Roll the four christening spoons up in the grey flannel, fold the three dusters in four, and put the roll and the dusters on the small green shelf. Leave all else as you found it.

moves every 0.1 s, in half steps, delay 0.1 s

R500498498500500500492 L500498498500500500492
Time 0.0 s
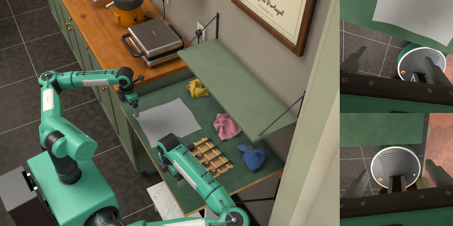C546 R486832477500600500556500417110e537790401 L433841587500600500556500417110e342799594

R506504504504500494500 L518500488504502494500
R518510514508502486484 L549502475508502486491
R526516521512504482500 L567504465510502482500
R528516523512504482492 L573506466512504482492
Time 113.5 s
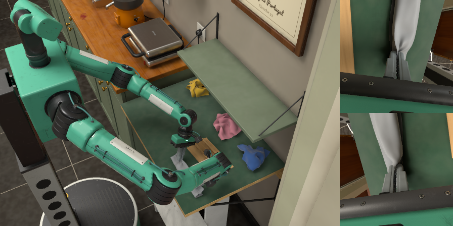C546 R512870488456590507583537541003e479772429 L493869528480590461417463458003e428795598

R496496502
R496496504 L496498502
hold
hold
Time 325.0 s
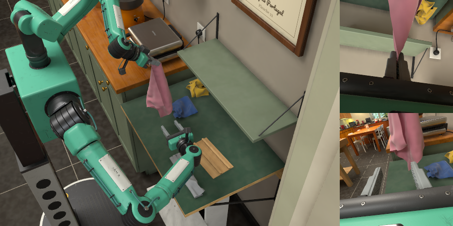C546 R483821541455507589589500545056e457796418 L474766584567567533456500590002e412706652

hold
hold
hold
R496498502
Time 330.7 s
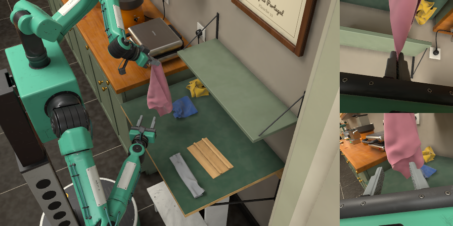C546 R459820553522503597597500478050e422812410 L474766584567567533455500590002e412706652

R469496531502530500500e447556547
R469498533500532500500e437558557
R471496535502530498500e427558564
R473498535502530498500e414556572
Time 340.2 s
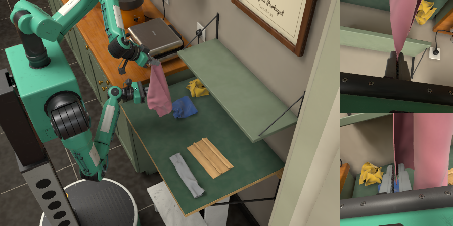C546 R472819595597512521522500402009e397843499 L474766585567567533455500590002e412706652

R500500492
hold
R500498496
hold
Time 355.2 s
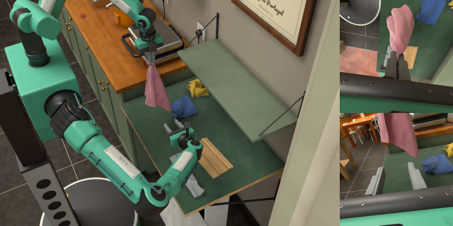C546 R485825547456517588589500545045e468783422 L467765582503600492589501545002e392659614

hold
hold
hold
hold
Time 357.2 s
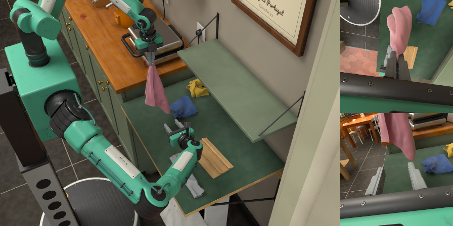C546 R485825547456517588589500545045e468783422 L467765582503600492589501545002e392659614

hold
hold
hold
hold
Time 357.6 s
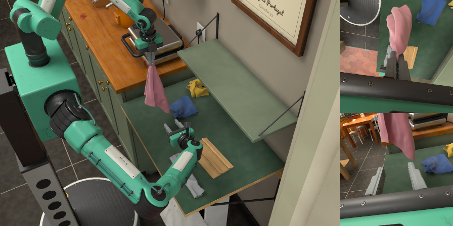C546 R485825547456517588589500545045e468783422 L467765582503600492589501545002e392659614

hold
hold
hold
hold
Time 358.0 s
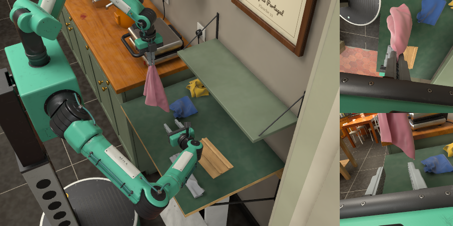C546 R485825547456517588589500545045e468783422 L467765582503600492589501545002e392659614

hold
hold
hold
hold
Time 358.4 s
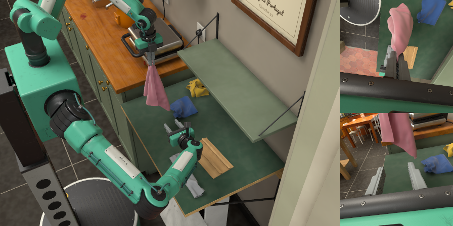C546 R485825547456517588589500545045e468783422 L467765582503600492589501545002e392659614

hold
hold
hold
hold
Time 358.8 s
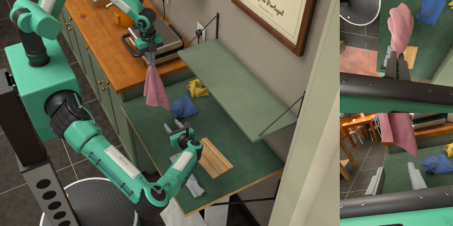C546 R485825547456517588589500545045e468783422 L467765582503600492589501545002e392659614

hold
hold
hold
hold
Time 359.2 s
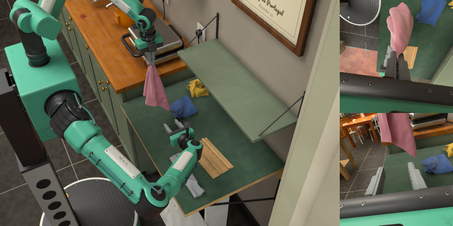C546 R485825547456517588589500545045e468783422 L467765582503600492589501545002e392659614

hold
hold
hold
hold
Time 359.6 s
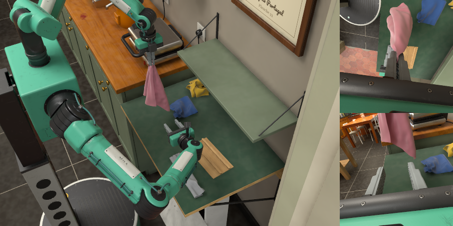C546 R485825547456517588589500545045e468783422 L467765582503600492589501545002e392659614

hold
hold
hold
hold
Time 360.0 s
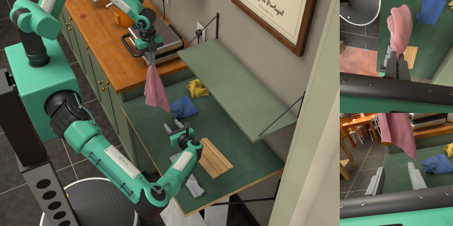C546 R485825547456517588589500545045e468783422 L467765582503600492589501545002e392659614

hold
hold
hold
hold
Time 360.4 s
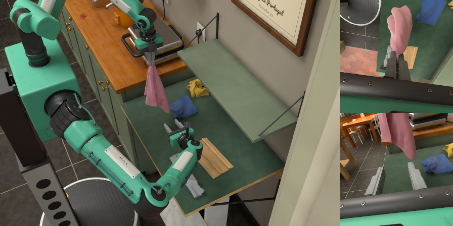C546 R485825547456517588589500545045e468783422 L467765582503600492589501545002e392659614

hold
hold
hold
hold
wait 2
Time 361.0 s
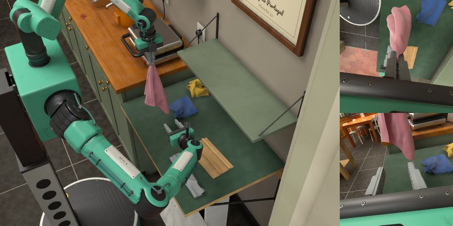C546 R485825547456517588589500545045e468783422 L467765582503600492589501545002e392659614

hold
hold
hold
hold
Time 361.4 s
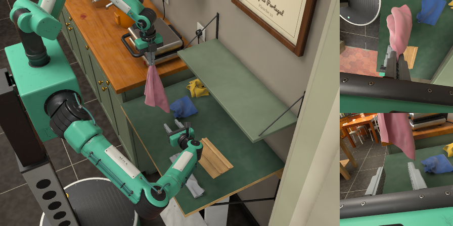C546 R485825547456517588589500545045e468783422 L467765582503600492589501545002e392659614

hold
hold
hold
hold
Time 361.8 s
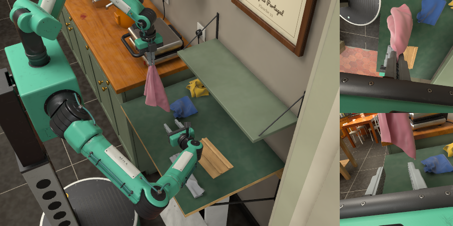C546 R485825547456517588589500545045e468783422 L467765582503600492589501545002e392659614

hold
hold
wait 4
R496496504500498500500
R500494516502488500500e511518526
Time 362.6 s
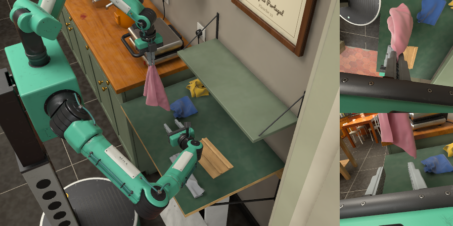C546 R485825547456517588589500545045e468783422 L467765582503600492589501545002e392659614

R501490530504478502500e517536550
R501488536504474502500e519542562
R499490534504474502500e519540566
R495490532504474502500e517538568
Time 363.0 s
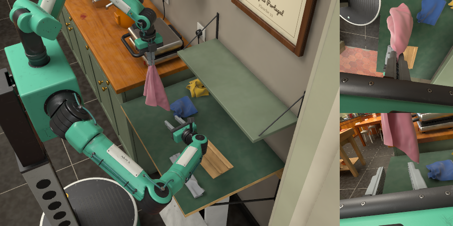C546 R485824552444514581582500557045e471789431 L467765582503600492589501545002e392659614

R489488532504474502500e514536570
R485490532504474504500
R481490530502474504497
R479490530502474502500
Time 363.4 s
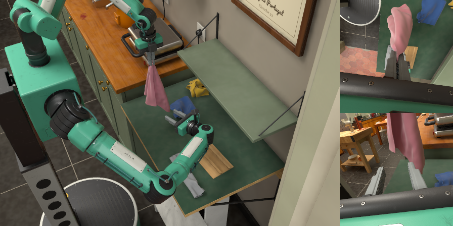C546 R484822559428510569569500572045e475796445 L467765582503600492589501545002e392658614

R477490530502474500500
R475490529502474500500
R473492527500476502500
R475494525500480502500
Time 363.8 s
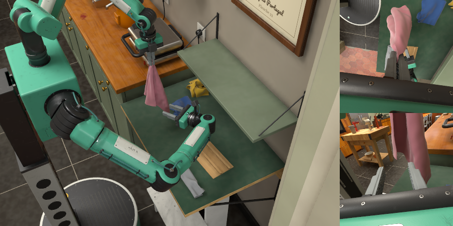C546 R480820565416508554554500584045e478798458 L467766582503600492589501545002e392658614

R478496522502484500500
R476496519502490500500
R474498519e504500518
R474500515
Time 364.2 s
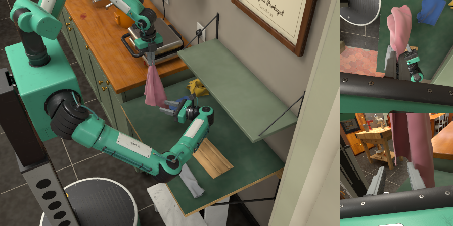C546 R475819570410507543543500590042e480799467 L467766582503600492589501545002e392658614

R476498513
R474498513
R472500511
R472500509
